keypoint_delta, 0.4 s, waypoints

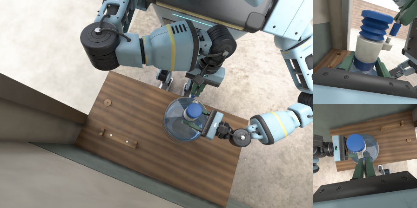R 140 622 198, -13 92 -37, -94 0 33, 9. L 134 732 134, -88 14 46, 46 1 89, 58. Base. Camera 1053, 0 97 24, 100 0 0

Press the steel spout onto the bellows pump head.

R520488498490500503508500497 L500501500495500491505500509
